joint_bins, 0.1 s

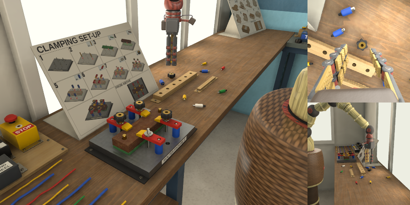R joints 19 29 28 75 1 48 -53, 652 -207 98, 0 1 -100, 56 -83 -1, 50. Torso joints 263. Base. Camera 7 630 460, 59 -65 -49, -75 -67 -1

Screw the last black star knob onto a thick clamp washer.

128 130 129 127 127 126 127 97 128 128 128 128
